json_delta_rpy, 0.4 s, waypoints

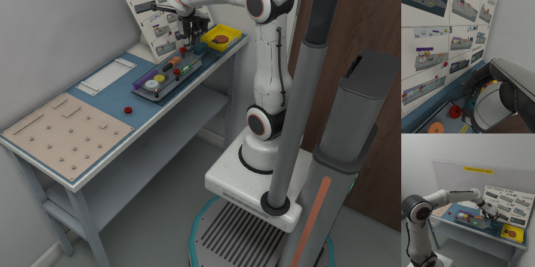R 562 -265 71, 0 0 -100, 34 -94 0, 29, tips 16 47 173, 34 97 178, 9 97 178, -14 57 94, -30 55 84. Base. Camera -232 810 872, 40 -59 -70, -83 -56 0

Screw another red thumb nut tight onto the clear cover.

{"arm": {"position": {"x": 2.8, "y": 32.5, "z": -2.3}, "rotation": {"roll": 0.3, "pitch": 0.2, "yaw": -0.1}, "grip": 0.31, "thumb": {"thumb_x": 6.3, "thumb_y": -12.3, "thumb_z": 3.7}, "middle": {"middle_x": 0.0, "middle_y": 0.3, "middle_z": -0.4}, "ring": {"ring_x": -0.1, "ring_y": -0.1, "ring_z": 0.0}, "little": {"little_x": 0.4, "little_y": 0.1, "little_z": 0.0}}, "base": {"forward": -0.1, "left": 0.2, "turn_left": 0.0}}
